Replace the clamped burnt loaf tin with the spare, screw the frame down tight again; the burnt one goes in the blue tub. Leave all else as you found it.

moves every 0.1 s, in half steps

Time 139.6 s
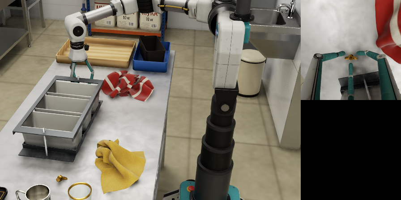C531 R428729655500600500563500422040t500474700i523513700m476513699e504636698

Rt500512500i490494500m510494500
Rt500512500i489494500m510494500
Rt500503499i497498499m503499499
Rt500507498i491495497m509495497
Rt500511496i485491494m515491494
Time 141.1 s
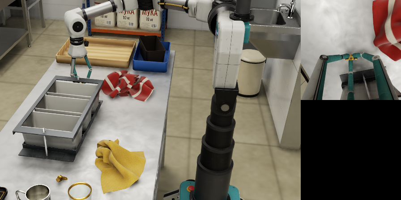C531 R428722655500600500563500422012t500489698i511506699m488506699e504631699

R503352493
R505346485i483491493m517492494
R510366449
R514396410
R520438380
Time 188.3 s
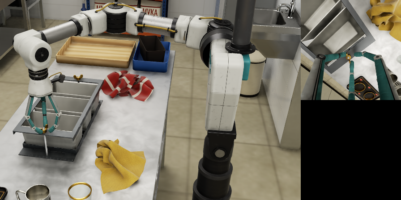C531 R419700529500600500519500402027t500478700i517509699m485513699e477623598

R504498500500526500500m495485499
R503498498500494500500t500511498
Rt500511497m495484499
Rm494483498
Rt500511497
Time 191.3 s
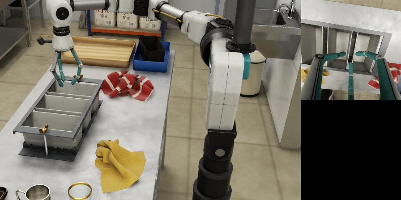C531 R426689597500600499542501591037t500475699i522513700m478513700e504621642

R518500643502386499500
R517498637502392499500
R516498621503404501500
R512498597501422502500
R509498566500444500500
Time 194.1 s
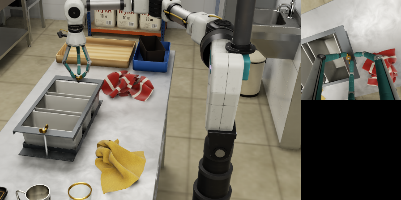C531 R432700632500600500586500551027t500479700i517510700m486512699e519626654

R508496497500582500500t500503499m496497500
R507496496500580500500
R507496496500578500500t500503499m495496500
R507496496500578500500e500496500
R508496495500578500500t500504499
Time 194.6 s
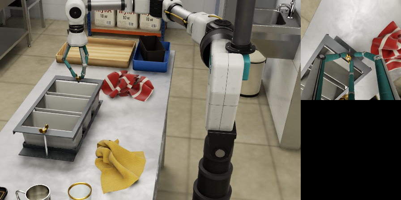C531 R433700631500600500600500497027t500479700i517510700m485512699e520626654

R507496493500578500500m495495501
R507496493500578500500m494494501
R506496494500578500500
R505496492500576500500t500505499
R505496492502562499500m493493500
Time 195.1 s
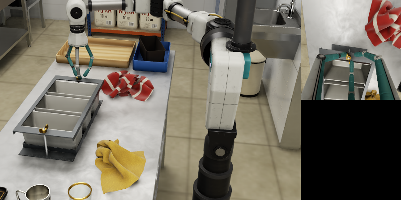C531 R434700630500600500584500446027t500479700i517510700m485512699e520626655

R504496495502548499500t500506499
R502496496500536500500m492492501
R502496496500530500500t500507498m491492501
R503498498500528500500t500508498m490492501
R502498496500528500500m490491500
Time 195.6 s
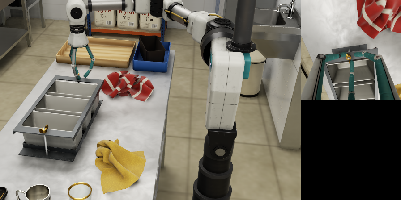C531 R434700630500600500567500426027t500479700i517510700m486512700e520626655

R502498496500528500500t500508498m489491500
R502496499500496500500t500509498m489490500
Rm488490501
R502496499
Rt500509497m488489500
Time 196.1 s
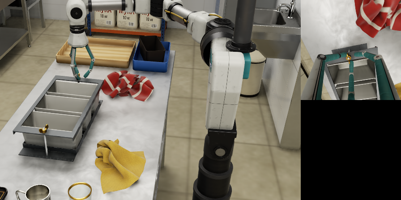C531 R434700630500600500565500424027t500480700i517510700m484511700e520626655

hold
R501496497500494500500t500506497i502501500m486491500
R502496499500470500500t500499498i507504500m480494500
R501496502500444500500t500492499i512507500m473498500
R498494504501426502500t500484499i514508500m467503499
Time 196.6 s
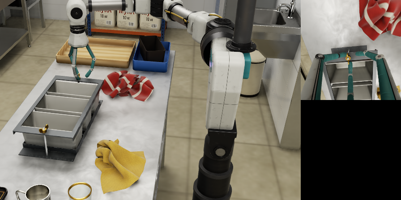C531 R435700630501600500576499435038t500477698i524514700m476510699e520627655

R495492503501422502500t500477500i515509500m465509498
R498486501500438500500t500479501i515509500m486514499
R500476500500460500500t500482501i515509500m499514501
R502464499500480500500t500484501i515509500m501512502
R501454497501490502500t500484500i514508499m496510501
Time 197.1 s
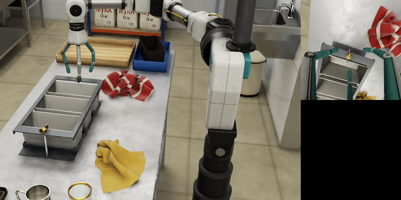C531 R434697631500600500595500469101t500444699i548528700m448527699e520626654

R499440498502496503500t500490500
R496426500505500511500i505503500
R481414507514500529500
R466410514521500548500e551468524
R453412519530500564500
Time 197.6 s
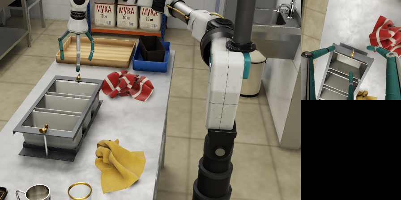C531 R430683633487599506594515471120t500434699i558534700m443533699e524621656

R448416522532500572500
R445422521533500574500
R448430519530500569500
R458440515524500559500
R469456511518498543500
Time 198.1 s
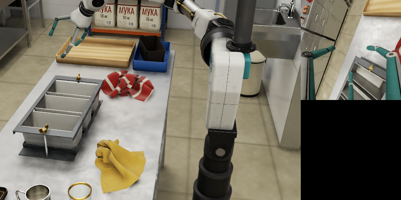C531 R416667639443578525575562478120t500434699i558534700m443533699e535619662

R482472505510498527500
hold
hold
R501496497501500502500
hold
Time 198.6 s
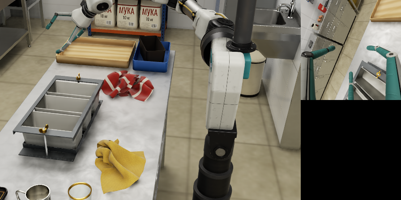C531 R412663640434570528568571482120t500434699i558534700m443533699e538620663

hold
hold
hold
hold
hold
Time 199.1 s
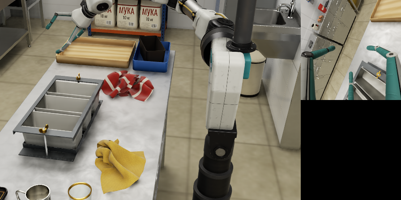C531 R412663640434570528568571482120t500434699i558534700m443533699e538620663

hold
hold
hold
hold
hold
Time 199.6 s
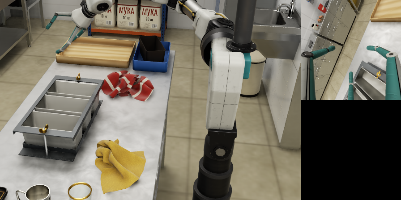C531 R412664640434570528568571482120t500434699i558534700m443533699e538620663

done
